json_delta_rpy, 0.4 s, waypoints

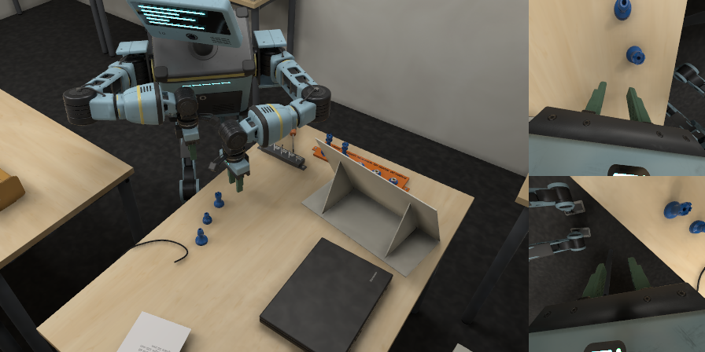R 385 -74 867, 0 -1 -100, 99 12 0, 40. L 528 59 831, -1 0 -100, -91 -41 1, 37. Base. Camera 1614 -23 1898, -72 12 -69, 16 99 0

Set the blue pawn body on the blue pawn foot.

{"right": {"position": {"x": 0.2, "y": 0.0, "z": 0.0}, "rotation": {"roll": 0.0, "pitch": 0.2, "yaw": 0.0}}, "left": {"position": {"x": 60.6, "y": -105.5, "z": -29.0}, "rotation": {"roll": -0.3, "pitch": -0.6, "yaw": 5.2}}, "base": {"forward": -0.1, "left": 0.0, "turn_left": 0.0}}
